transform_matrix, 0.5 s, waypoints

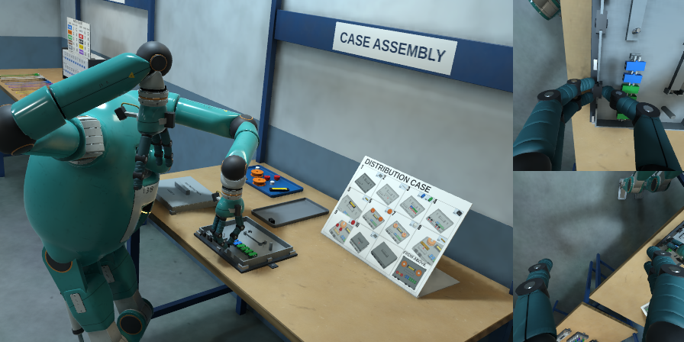R 298 -400 381, 1 0 -100, 0 100 0, 126, tips 0 -75 146, 12 74 147, -12 74 147. L 401 -46 52, -1 0 -100, 66 75 -1, 9, tips 0 13 145, 12 -13 147, -12 -13 147. Base. Camera 678 -1378 780, -15 93 -34, 98 19 9
right matrix: -1.000 -0.001 0.007 0.298 -0.001 1.000 0.002 -0.400 -0.007 0.002 -1.000 0.381; gripper: 0.126; thumb: 0.000 -0.075 0.146; index: 0.012 0.074 0.147; middle: -0.012 0.074 0.147
left matrix: -0.750 0.662 -0.012 0.401 0.662 0.750 0.004 -0.046 0.012 -0.006 -1.000 0.052; gripper: 0.009; thumb: 0.000 0.013 0.145; index: 0.012 -0.013 0.147; middle: -0.012 -0.013 0.147
base: 0.000 0.000 0.000

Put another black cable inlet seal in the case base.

left matrix: -0.759 0.651 -0.027 0.401 0.651 0.759 0.005 -0.046 0.024 -0.014 -1.000 0.033; gripper: 0.000; thumb: 0.000 0.004 0.142; index: 0.012 -0.006 0.144; middle: -0.012 -0.006 0.144
